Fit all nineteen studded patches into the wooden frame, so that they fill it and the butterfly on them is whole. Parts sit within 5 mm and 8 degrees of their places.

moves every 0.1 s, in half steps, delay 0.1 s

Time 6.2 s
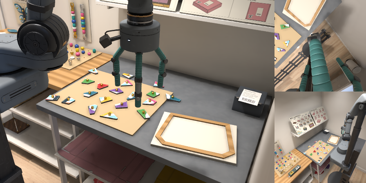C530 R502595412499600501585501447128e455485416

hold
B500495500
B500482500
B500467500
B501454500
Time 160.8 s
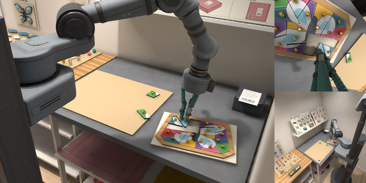C530 R549657468486599501428491431011e523537459

R496500505
R497502501
hold
R500502500
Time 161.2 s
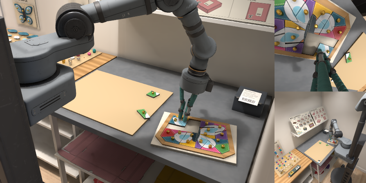C530 R548658469486599501428491431011e523537460

hold
hold
R500500500500502500510
R500500500500502500508
hold
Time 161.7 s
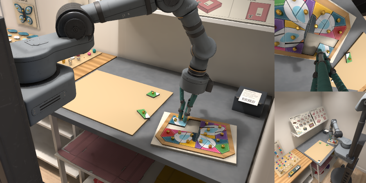C530 R548658469486599501428491431013e523537460

hold
R500496500
R500482500
R496470505502496501500
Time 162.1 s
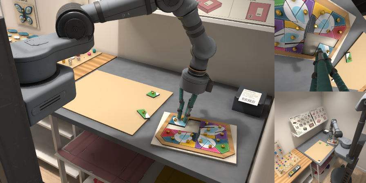C530 R548658469486599501428491431019e523537460

R489462520503486499500
R478462541503472497505
R463472572504454495500
R452484594504438493500
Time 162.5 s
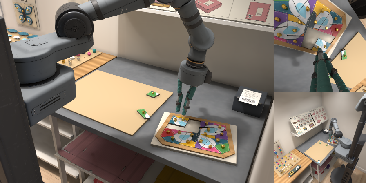C530 R546650474488599502436493424021e519530463

R444494606504428493500
R442498609504426493500
R442500609504426493500
R442500609504426493500
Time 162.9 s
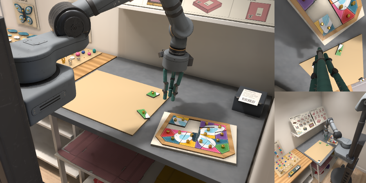C530 R535648496493600500482499402024e508526479

R447502600502434494500
R456508588502442494500
R469520561501460496500
R482528534501478498500
